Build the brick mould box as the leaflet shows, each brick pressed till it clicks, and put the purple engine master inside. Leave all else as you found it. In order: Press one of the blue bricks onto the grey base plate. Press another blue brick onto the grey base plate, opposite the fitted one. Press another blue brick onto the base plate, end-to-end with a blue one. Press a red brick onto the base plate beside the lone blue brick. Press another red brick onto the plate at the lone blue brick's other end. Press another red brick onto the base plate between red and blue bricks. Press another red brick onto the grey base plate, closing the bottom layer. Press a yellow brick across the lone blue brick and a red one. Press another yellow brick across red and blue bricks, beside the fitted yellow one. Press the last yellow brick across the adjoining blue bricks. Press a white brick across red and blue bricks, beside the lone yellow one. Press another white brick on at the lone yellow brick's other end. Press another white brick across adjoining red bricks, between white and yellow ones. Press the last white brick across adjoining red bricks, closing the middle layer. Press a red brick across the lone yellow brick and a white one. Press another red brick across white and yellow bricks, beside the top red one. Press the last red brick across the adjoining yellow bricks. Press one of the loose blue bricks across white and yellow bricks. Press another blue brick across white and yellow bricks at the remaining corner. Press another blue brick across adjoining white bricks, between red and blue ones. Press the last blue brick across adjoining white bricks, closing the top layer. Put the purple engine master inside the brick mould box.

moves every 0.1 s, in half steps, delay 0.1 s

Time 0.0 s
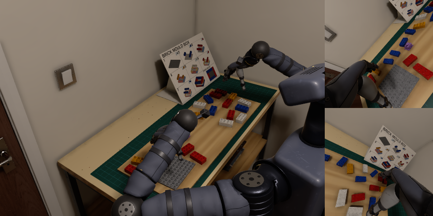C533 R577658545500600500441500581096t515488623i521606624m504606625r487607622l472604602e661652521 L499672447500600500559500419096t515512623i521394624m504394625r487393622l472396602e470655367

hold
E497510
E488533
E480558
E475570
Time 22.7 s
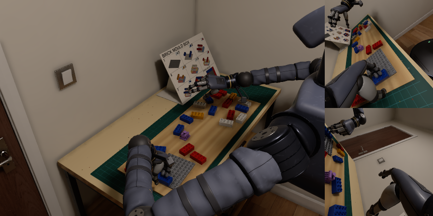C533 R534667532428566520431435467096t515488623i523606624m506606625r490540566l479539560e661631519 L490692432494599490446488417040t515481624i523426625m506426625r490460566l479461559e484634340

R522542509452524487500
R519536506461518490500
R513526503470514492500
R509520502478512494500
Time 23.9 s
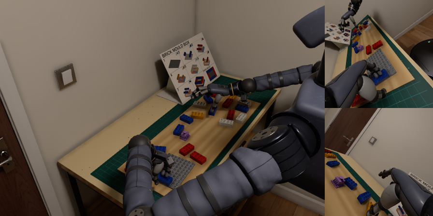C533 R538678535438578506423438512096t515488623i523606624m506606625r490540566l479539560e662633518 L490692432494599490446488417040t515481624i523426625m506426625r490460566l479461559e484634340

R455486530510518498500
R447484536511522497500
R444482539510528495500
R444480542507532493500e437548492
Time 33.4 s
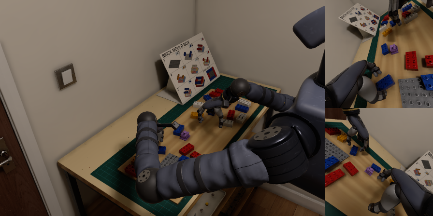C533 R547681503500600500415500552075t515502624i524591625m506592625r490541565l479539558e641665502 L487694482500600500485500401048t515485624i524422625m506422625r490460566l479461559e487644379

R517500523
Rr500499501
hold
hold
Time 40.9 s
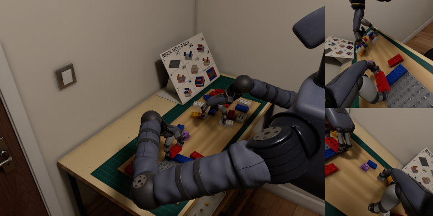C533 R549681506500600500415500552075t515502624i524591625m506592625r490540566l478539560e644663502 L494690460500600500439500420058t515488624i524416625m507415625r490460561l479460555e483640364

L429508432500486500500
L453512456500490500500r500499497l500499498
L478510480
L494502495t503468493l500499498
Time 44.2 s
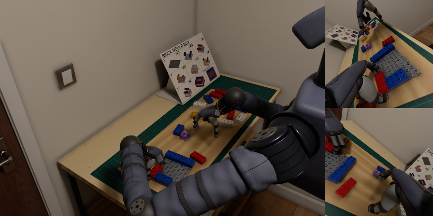C533 R532686476500600500426500567080t515500624i524594625m506594625r490540566l478539560e618675485 L483696447499600500447500415068t515495624i524412625m507412624r490457556l478458551e484640352

R465556440501512501500e475516453 L423466512500506500500t500503500i499497500m500496501r500501505l501502506
R483536471 L406492515499508499500t500499500m500500501r500501504l501501504
L412518515499508499500r500500506l500500502
R501502501 L447518509500506500500l500500502
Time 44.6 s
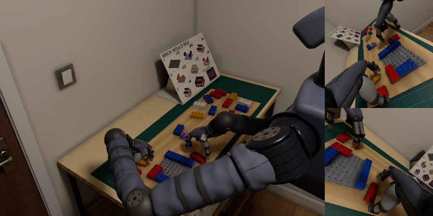C533 R528694468500600501430500571080t515500624i524594625m506594625r490540566l478539560e614677479 L467693450500600500443500418075t515498624i523409625m507408625r490459561l479460556e482638362

L482506503r500500504
Lr500500502
Ll500500502
R500504500t500505500i500496500m500496500
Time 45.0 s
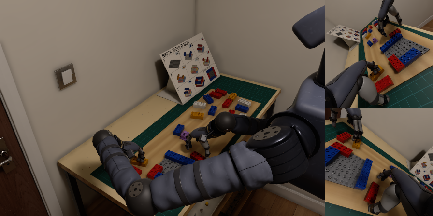C533 R528694468500600501430500571080t515500624i524594625m506594625r490540566l478539560e614677479 L462694450500600500441500419074t515498624i523409625m507409625r490460566l478460558e482638364

R500518500t500506500i500495500m500495500
R501530501i500495500m500495500
R503526500t500505500i500495500m500495500 Ll501501501
R501516499t500505500i500495500m500495500
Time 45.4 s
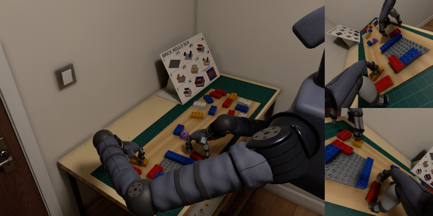C533 R528698468500600500430500571069t515505624i524589625m506589625r490540566l478539560e616678478 L462694450500600500441500419074t515498624i523409625m507409625r490460566l478460559e482638364

Rt500505500i500495500m500495500
R500502500t500505500i500495500m500495500
Rt499500500i500499500m500495500
R500494500499498499500t500507500i500497500m500498500r500500499
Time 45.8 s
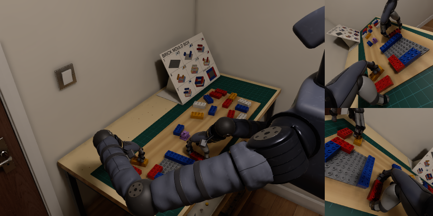C533 R528700468500600500430500571061t515509624i524584625m506584625r490540566l478539560e617678478 L462694450500600500441500419074t515498624i523409625m507409625r490460566l479461560e482638364

R497466495499492499500t501520499i499491500m500493499r500500497l501500498
R494440489500484500500t502532495i499486499m500487498
R486448480500468500500t502533494i499484499m500485497r500500497l501500497
R477472469500452500500t502533493i499482498m500483496r500500497l501500497e485482529
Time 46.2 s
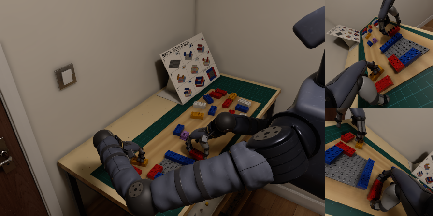C533 R527691466500600500423500564058t515511625i524584625m506584625r490540564l479539558e613676481 L462694450500600500441500419074t515498624i523409625m507409625r490460566l479461560e482638364

R471492458500436500500
R466498451499424501500r500500497l500500498
R463500448499418501500r500500497l500500498
R463500446499416501500
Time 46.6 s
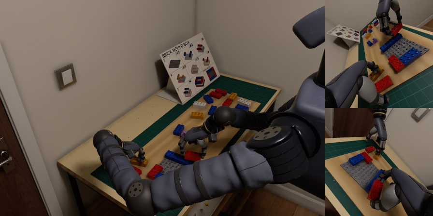C533 R520689456500600500402500519057t515511625i524584626m507584625r490540560l479539555e609671487 L462694450500600500441500419074t515498624i523409625m507409625r490460566l479461560e482638364

R463500446497414500500t503532493r500501497l500501498
R463500446497414500500
R461500447499416501500
R463500448499420501500r500501499l500501498
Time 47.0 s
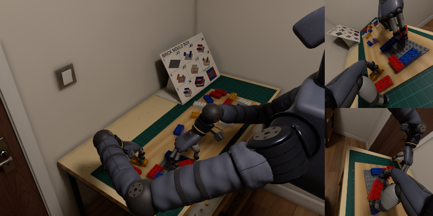C533 R511690443500600501414501450057t516511625i524584626m507584625r490541557l478540553e598663492 L462694450500600500441500419074t515498624i523409625m507409625r490460566l479461560e482638364

R468500455499430501500
R474502463499444501500
R483508474497462500500r500501499
R492512485499478499500
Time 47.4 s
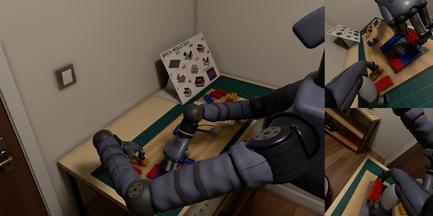C533 R505690435500600500442500418057t516511625i524584626m507584625r490542557l478541551e587657489 L462695450500600500441500419074t515498624i523409625m507409625r490460566l479461560e482638364

R497508495500490500500
hold
hold
R500510500 Lt500495500i500506500m500504500
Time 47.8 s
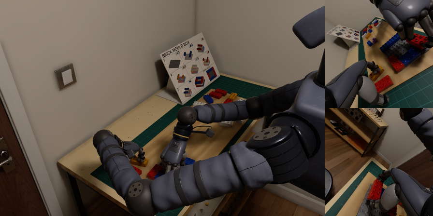C533 R505691434500600500446500416057t516511625i524584626m507584625r490542556l478541551e586657488 L462694450500600500441500419074t515498624i523409625m507409625r490460566l479461560e482638364

R499520501500500500500 Lt500488500i500513500m500512500
R497522503 Lt500488500i500507500m500512500
R497518503 Lt499496500i500506500m500505500
R497516500 Lt500497500i500503500m500503500
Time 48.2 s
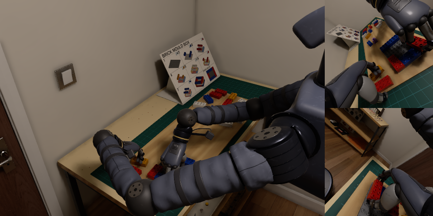C533 R504695435500600500446500416057t516511625i524584626m507584625r490542556l478541551e586658487 L462694450500600500441500419053t516487624i523419625m507420625r490460566l479461560e482638364

R500514500 Lt500498500l500500499
R500508500 Lt501488499i500506500m499507499r500500498l500499498
Lt500498500i500501500m500502500r499500500l500499500
Li500499500m500499500r500500501l500500501
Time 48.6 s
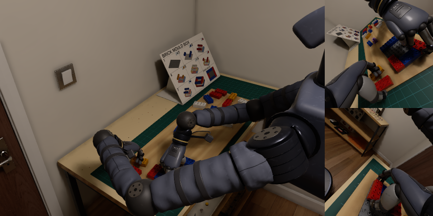C533 R504697435500600500446500416058t516511625i524584625m507584625r490542556l478541551e587658487 L462694450500600500441500419041t516480624i523424625m506424625r490460565l479460559e482638364

Lt499505500r500500501
R500504500
R501514501
R501526501
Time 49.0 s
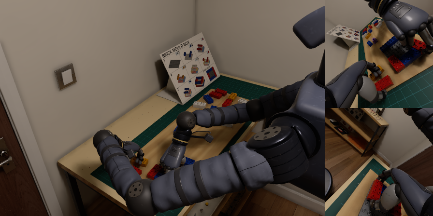C533 R504698435500600500446500416058t516511624i524583625m507583625r490542556l478541551e587658486 L462694450500600500441500419048t515485624i523422625m507422625r490460566l478461560e482638364

R501534501
R501538501
R500536503
R502534504
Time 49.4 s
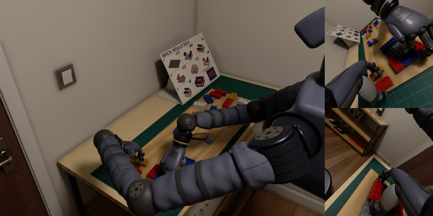C533 R504699434499600500446499416058t515509624i524582625m507582624r490542556l478541551e587659486 L463694450500600500441500419048t515485624i523422625m507421625r490460566l478461560e482638364

hold
R502534504 L494502500
hold
hold
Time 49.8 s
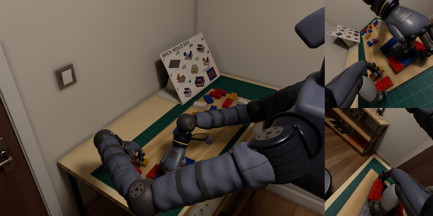C533 R503699434499600500446500416057t516509624i524582625m507582624r490542556l478541551e586659486 L463694450500600500441500419048t515485624i523422625m507421625r490460566l478461560e482638364

R503516505t501527496i499489499m499490499r500501500 L496518502t500495500i500504500m500504500
R503502505t500509500i500496500m500496500 L496534502i500505500m500505500
R502498504t500499500i500501500m501500500r500499500 L496530502t500495500m500505500
R502494504t500497500i500501500m500501500r500499500 L499514501t500496500i500504500m500505500
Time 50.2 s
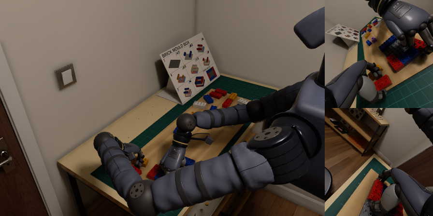C533 R504699434500600500447500415059t516509624i524583625m506583624r490543556l478541551e587659486 L462699450500600500441500419041t515481624i523426625m507425625r490460566l478461560e483640365

R503482503t500497500i500503500m500502500 L503506500t500497500i500504500m500505500
R503470500t500496500i500504500m500504500 L503502500t500497500i500504500m500505500
R505470507500502500500t500494500i500507500m500508500r500500503l500500503 Lt500497500i500504500m500505500
R507478517500504500500t500496500m500506501r500499503l500499503 L500494500500498500500t500496500i500504500m500505500
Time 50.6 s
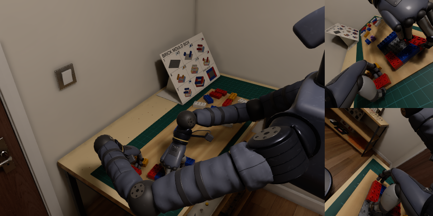C533 R504694435500600500446500416069t515503624i524588625m507588624r490542557l478541551e587658488 L462700450500600500441500419031t515477624i523431625m507432625r490460566l478461560e483640365

R516486533500510500500t500499500r500499507l501498506 L504466501500492500500t500496500i500504500m500502500
R528494549500516500500l500499504 L512440505500484500500t500501500i500504500m500499500
R539500567500522500500l500500503 L520448507499472501500t500493499i500502500m500504499l501500499e491478465
R546500584500528500500r500500502l500500502 L530472511500458500500t502481495i499507498m499510496r500500497l501500497e495484461
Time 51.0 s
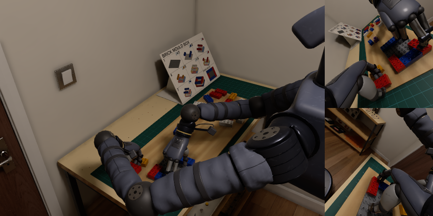C533 R509692444500600500439500421074t515502624i524591625m507591625r490541563l478540557e595659495 L464692451500600500449500414030t515478625i524434626m507432626r490460566l478461560e482637360

R556500600500534500500r500500502 L538490515500442500500t503470490i498512496m499515494
R562500614500538500500 L545500519500430500500t503469489i498514495m499515494r500500497l501500497e509512463
R568502625499542499500r500500502l501500501 L551500521501428499500t503469489i498515495m499516494r500500497l501500497e521540476
R570502629499542499500 L552500520501426499500r500500497e527552494
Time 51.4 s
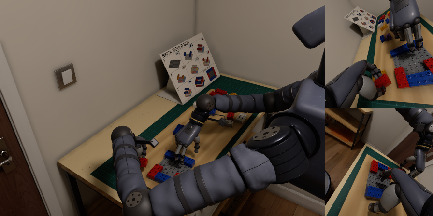C533 R521692466500600500420500440074t515502624i524591625m507591625r490541565l478539558e617659505 L472690454500600499491499400026t515474624i523434625m506434625r490460563l479461556e484640353

R572502633500544500500 L549500520500424500500r500500497l500500498e525548511
R573502634501544499500l500500501 L548500521500424500500r500500497l500500498
R573500634501544499500 L547500520500422500500
R573500634500546500500 L547502520499424501500t502470489r500499497l500499498
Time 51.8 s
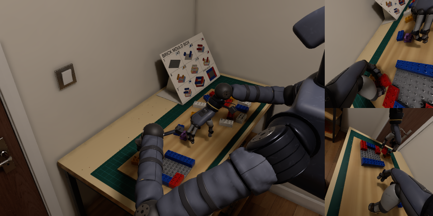C533 R539692499500600500403500474074t515502624i524591625m507591625r490541566l479539560e640654511 L484689459501600500552500415026t515475624i523434625m505434625r490460559l479461553e489650358

R573502634500546500500 L541502517499434501500
R573502637501544499500 L536504513499446501500
R572500636501544499500 L525508508497462500500
R573500634501546499500 L514514505497478500500r499499499l500499499
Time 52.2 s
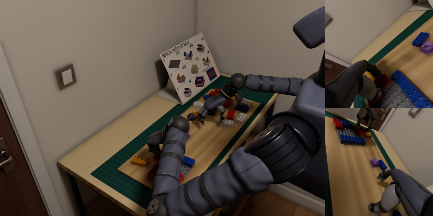C533 R553692526500600500400500504074t515502624i524591625m507591625r490541566l479539560e657646513 L492690462500600501580501441026t515475624i523434625m505434625r490459557l479460552e496659370

R570500629500544500500 L506512502497490500500
R565500622500540500500
R559500608501536499500 L499500499500500500500r500498499l500499500
R551500593501532499500
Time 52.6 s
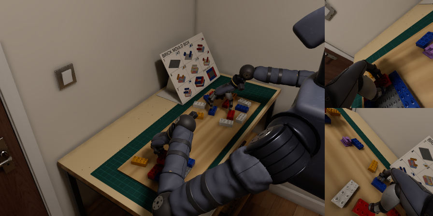C533 R568692553500600499407500536074t515502624i524591625m507591625r490541566l479539560e664641514 L493691463500600500585500447026t515475624i523434625m505434625r490459556l478459551e497660371

R540502573501526499500
R530502556503520500500
R521508537503512500500
R514512523500508500500
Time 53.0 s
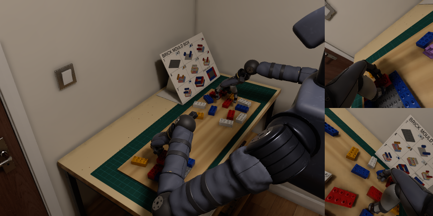C533 R576693569500600500415500552074t515502624i524591625m507591625r490541566l479539560e664640514 L493691463500600500584500446026t515475624i523434625m505434625r490457556l478458551e497660371

R506510511
L500500500
hold
hold
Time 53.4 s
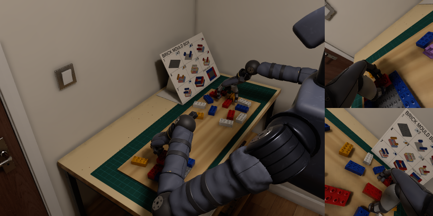C533 R577695571500600500416500554074t515502624i524591625m507591625r490541566l479539560e664641514 L493691463500600500584500446026t515475624i523434625m505434625r490457556l478458551e497660371

Rt500509500i500492500m500492500 L500508503491502508500t501470489
Rt500513500i500488500m500488500 L500516506482504511500
Rt500507500i500494500m500492500 L502512507488504508500
Rt500508500i499497500r500500499l500500499 L503506505
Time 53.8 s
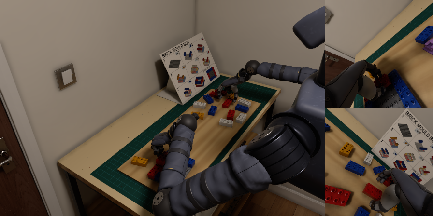C533 R577695571500600500416500554054t515512624i524582625m507581625r490541566l479539560e664641514 L493694463494599492583500444026t514474624i523434625m505434626r490457556l478458551e497659375

Rt500501500i500497500m500497500l500499500 L499506499507500495500
Rt500506500i500495500m500496499l500500499 L497510495515500489500
Rt501518497i499489499m499489498r500500497l500500498 L497512495512500492500e497502470
Rt500504500i500498500m500498500r499500500l501500500 L498514496505500497500
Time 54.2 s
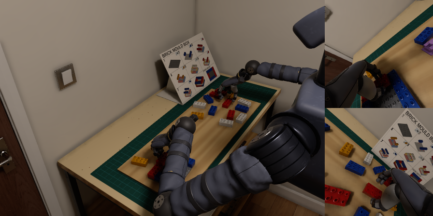C533 R577695570500600500416500554041t516520624i524576625m506576624r491541565l478539559e664641514 L493696463499600499583500444026t514474624i523434625m505434626r490457556l478458551e497660371

Rt499495500i500502500m500502501l500500501 L499512499503500500500
Rt499490501r500500502 L500512500
hold
hold
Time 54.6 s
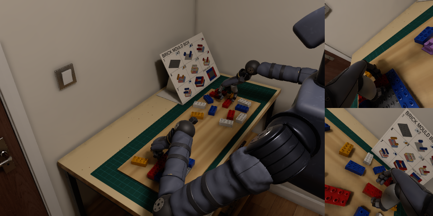C533 R577694571500600500416500554047t515516624i524578625m506578625r490540566l478539560e664641514 L492697463499600500583501445026t514474624i523434625m505434625r490457556l478458551e498661370

hold
L501516499
L501528499
L500536497
L500540497t504469489
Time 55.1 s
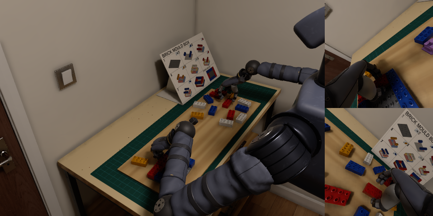C533 R578694570500600500416500554047t515516624i524578625m506578625r490540566l478539560e664641514 L492699463498600501583502445026t514475624i522434625m505435625r490457556l478458551e498661370

L500540497
L500540497
hold
hold
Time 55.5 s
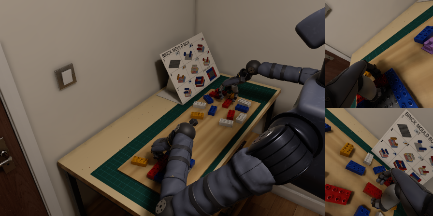C533 R578694570499600500416500554047t515516624i524578625m506578625r490540566l478539560e664641514 L492699463499600502583502445025t514475624i522434625m505435625r490457556l478458551e498661370

hold
L500520497t502484496i500507498m500508497
L500504497t500499500i500500501m500501500
L500498497t500502500i500499500m500499500
